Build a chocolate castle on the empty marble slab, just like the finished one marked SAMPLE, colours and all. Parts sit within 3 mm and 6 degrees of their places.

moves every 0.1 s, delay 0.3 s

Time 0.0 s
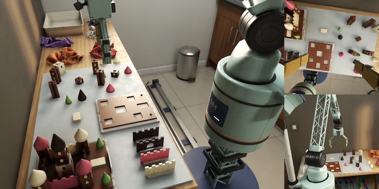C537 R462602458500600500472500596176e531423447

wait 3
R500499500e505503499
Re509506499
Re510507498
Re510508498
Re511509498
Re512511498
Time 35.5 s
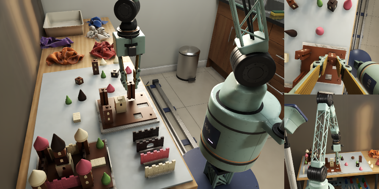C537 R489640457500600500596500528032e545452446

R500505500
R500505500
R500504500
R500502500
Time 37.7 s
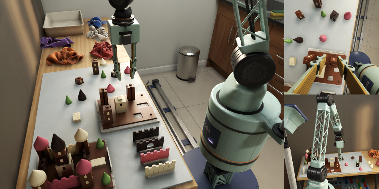C537 R479630468500600500596500528047e549451450

R466502544
R465502544502501501500
R465503543
R466503544502501501500
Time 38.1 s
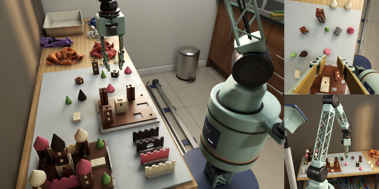C537 R464630487501600498596499527047e538458461

R466503544
R466503544502501502500
R467503543
R470505539
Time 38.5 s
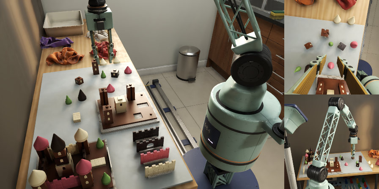C537 R449630506502600498597499526047e527466471

R475509532
R484512520
R492512509502501502500
R498508502
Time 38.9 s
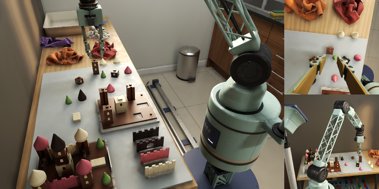C537 R436632522502600498597499525047e518475481

R500503501
hold
hold
R499507500
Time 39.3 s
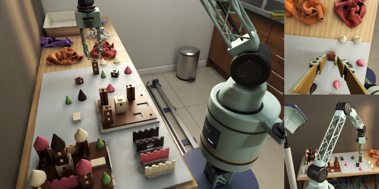C537 R434636524500600499597500524047e516477483

R499515500
R499522500
R500523500
R500518500
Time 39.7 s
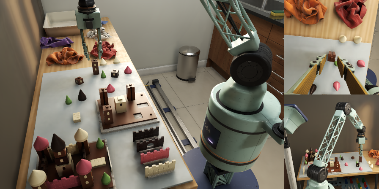C537 R434639524500600500597500524047e515478483

R500510500
R500504500
hold
hold
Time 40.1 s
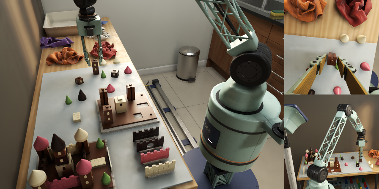C537 R434646524500600500597500524047e511482485

R500499500500500500482
R500500500
hold
hold
hold
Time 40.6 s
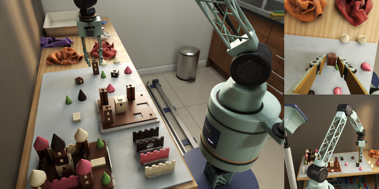C537 R434647524500600500597500524046e511482485

hold
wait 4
R500491499
R502480497500499500500
R507468489500497500500
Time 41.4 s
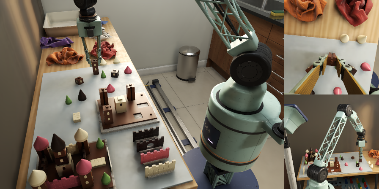C537 R434647524500600500597500524032e511482485

R513464479500494500500
R521468465500489500500
R529477455500484499500
R532484449500479499500
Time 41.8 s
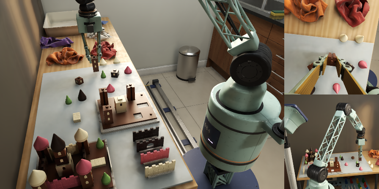C537 R436637521500600500596500527032e518474479

R533488447499476498500
R534489446499473498500
R533490447499472498500
R534489446498471498500
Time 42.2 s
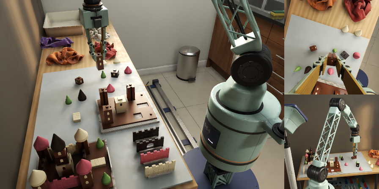C537 R449628501498600501585501552032e532462465

R533490447498470498500
R534490447498469497500
R534490446498470497500
R533490447498471498500
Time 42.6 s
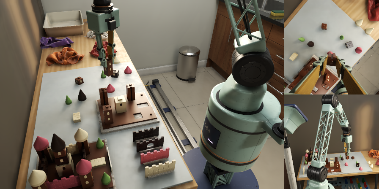C537 R464623478498600502556499583032e546453452

R534489447497472498500
R534490447497474498500
R533492447497476498500
R531498450497480498500
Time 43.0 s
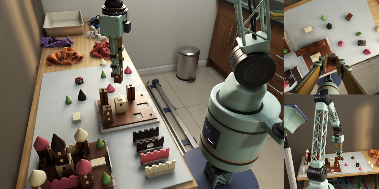C537 R479619455498600503513497599032e561446440

R527507456497484497500
R520521468497489497500
R512532480497494498500
R505540491
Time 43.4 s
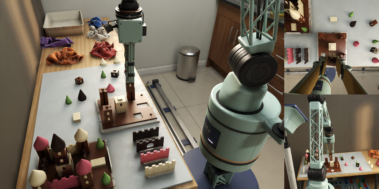C537 R493617433498600503480497598032e572443433

R502541498
R500533501
R500520500
R501510500
